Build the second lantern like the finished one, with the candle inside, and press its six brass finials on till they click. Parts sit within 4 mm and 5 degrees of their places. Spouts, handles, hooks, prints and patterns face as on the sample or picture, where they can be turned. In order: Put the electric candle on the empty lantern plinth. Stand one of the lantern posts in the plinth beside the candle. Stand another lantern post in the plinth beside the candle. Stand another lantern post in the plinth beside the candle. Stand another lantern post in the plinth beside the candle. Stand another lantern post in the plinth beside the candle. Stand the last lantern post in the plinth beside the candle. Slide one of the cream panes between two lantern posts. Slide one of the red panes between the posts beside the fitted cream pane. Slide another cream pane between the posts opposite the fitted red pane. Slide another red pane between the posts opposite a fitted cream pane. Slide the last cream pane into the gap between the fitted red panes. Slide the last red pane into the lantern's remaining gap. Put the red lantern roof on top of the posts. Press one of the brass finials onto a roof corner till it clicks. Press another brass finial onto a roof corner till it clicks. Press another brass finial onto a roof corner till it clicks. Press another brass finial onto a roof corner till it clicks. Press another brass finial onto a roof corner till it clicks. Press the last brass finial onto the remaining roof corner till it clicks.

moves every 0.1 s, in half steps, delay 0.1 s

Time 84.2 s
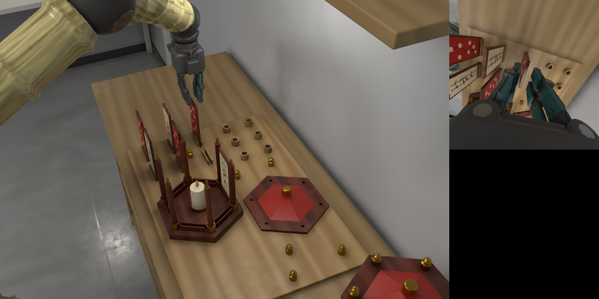C540 R467700545500600499592500538022e447583443

R497546501
R498536499
R500522500
R500512500
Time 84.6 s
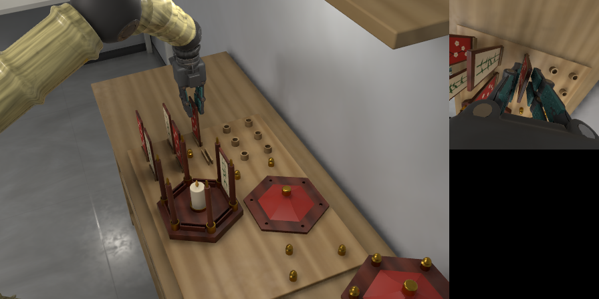C540 R467709545500600499592500538022e448587445

hold
hold
R500500500500500500478
hold
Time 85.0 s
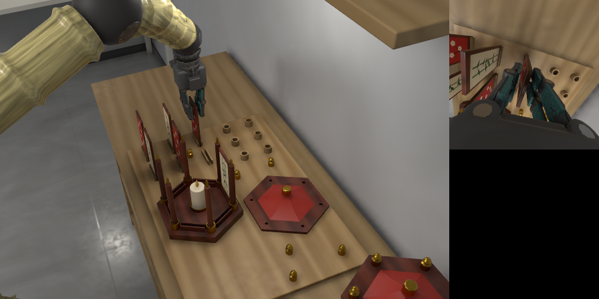C540 R467710545500600499592500538022e448588445

hold
hold
R498496499
R498488499
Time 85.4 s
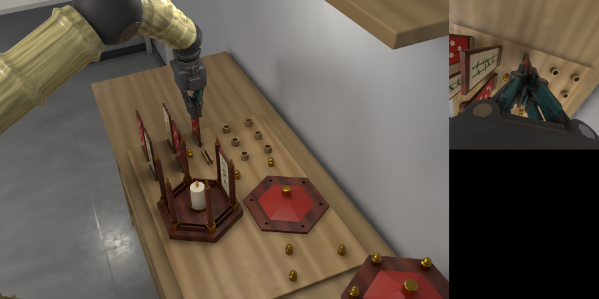C540 R467711545500600499592500538005e448588445

R498474499
R501450494500496500500e502474478
R502430485500492500500e503462464
R506424464500480500500e509454447
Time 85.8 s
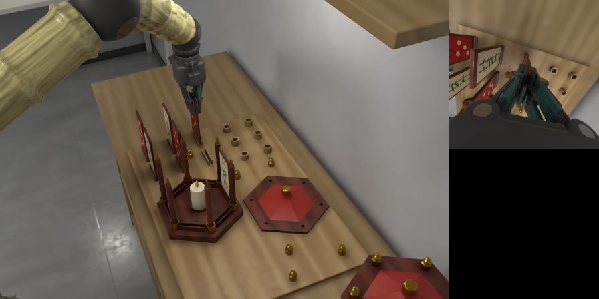C540 R467703544501600500592500540005e448582441

R508430444499470502500
R509434435499466502500
R509438435499464502500
R507442434499462502500
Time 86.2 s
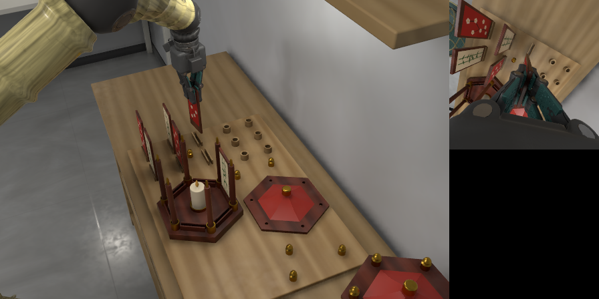C540 R469688532501600500581499559005e451572425

R508442432499462502500
R510440433500462500500e517474417
R510440433500464500500e515478418
R510442433497464501500e511480420
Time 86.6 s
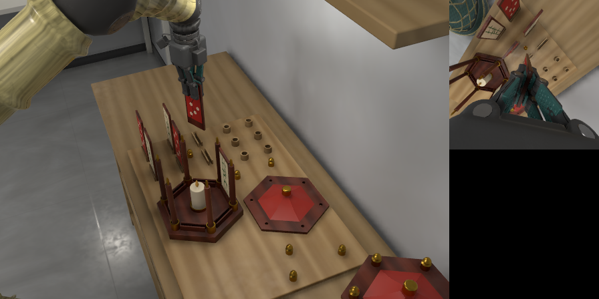C540 R471675518501600500561499580005e455565407

R509442435497464501500e510482422
R509442435499464502500
R509442435499464502500
R508448440499466502500
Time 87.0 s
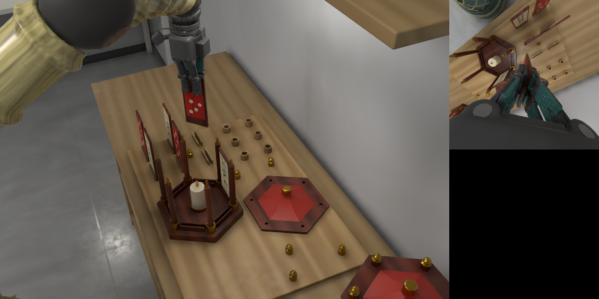C540 R473662503500600500537500593005e456562389

R507456446500470500500
R505480456498476499500
R504506470498482499500
R502542485497490501500e515524490
